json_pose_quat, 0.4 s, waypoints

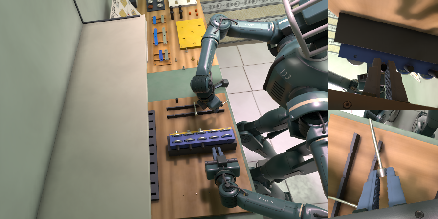R 361 47 75, -26 -21 -94, -64 77 0, 13. L 353 261 87, 16 -93 -34, 99 17 0, 9. Base. Camera 397 777 969, 15 -62 -77, -99 -11 -11
{"right": {"position": [0.361, 0.047, 0.075], "rotation": [0.162, 0.335, -0.926, 0.057], "gripper": 0.013}, "left": {"position": [0.353, 0.261, 0.087], "rotation": [0.438, 0.528, 0.626, -0.371], "gripper": 0.009}, "base": [0.000, 0.000, 0.000]}

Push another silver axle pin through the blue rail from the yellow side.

{"right": {"position": [0.371, 0.050, 0.084], "rotation": [0.175, -0.039, -0.984, -0.010], "gripper": 0.000}, "left": {"rotation": [0.435, 0.532, 0.626, -0.370], "gripper": 0.008}}
